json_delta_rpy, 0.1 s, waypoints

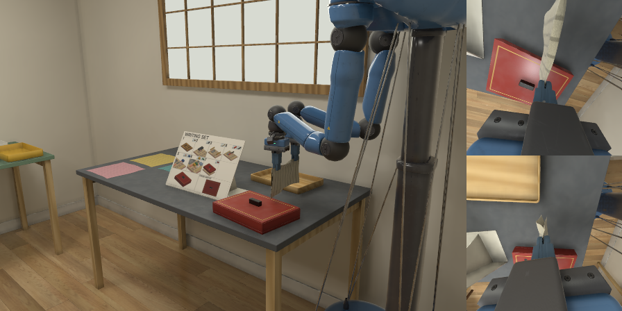R 401 -89 199, 0 1 -100, -100 0 0, 2. L 401 87 198, 0 0 -100, -100 0 0, 2. Base. Camera -347 1500 654, 55 -80 -25, -83 -56 -2

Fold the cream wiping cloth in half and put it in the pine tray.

{"right": {"position": {"x": -1.0, "y": 0.7, "z": 0.9}, "rotation": {"roll": -0.1, "pitch": -0.1, "yaw": 0.0}, "grip": 0.05}, "left": {"position": {"x": -1.1, "y": 1.2, "z": 0.2}, "grip": 0.06}, "base": {"forward": -0.9, "left": 1.2, "turn_left": 0.0}}
